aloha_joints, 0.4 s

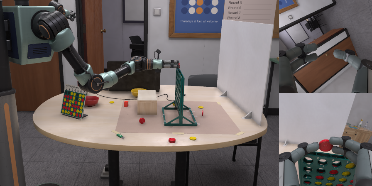R joints 27 1 78 -75 -49 147, 716 -418 284, 68 -73 0, -71 -67 21, 22, tips 0 -21 129, 12 16 129, -12 21 132. L joints 40 33 119 1 -100 -1, 603 462 487, 76 50 -42, -57 19 -80, 32, tips 0 25 130, 12 -24 131, -12 -24 131. Torso joints 698. Base. Camera -554 -1341 570, 69 67 -28, 70 -72 0
[0.696, 0.573, 2.071, 0.013, -1.750, -0.019, 0.25, 0.000, 0.025, 0.130, 0.012, -0.024, 0.131, -0.012, -0.024, 0.131, 0.465, 0.024, 1.367, -1.308, -0.847, 2.574, 0.18, 0.000, -0.021, 0.129, 0.012, 0.016, 0.129, -0.012, 0.021, 0.132, 0.698, 0.000, 0.000, 0.000]

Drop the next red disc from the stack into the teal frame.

[0.696, 0.572, 2.071, 0.012, -1.750, -0.020, 0.25, 0.000, 0.026, 0.129, 0.012, -0.023, 0.131, -0.012, -0.024, 0.131, 0.465, 0.027, 1.364, -1.305, -0.846, 2.576, 0.06, 0.000, -0.017, 0.127, 0.012, 0.015, 0.129, -0.012, 0.013, 0.128, 0.697, 0.000, 0.000, 0.000]
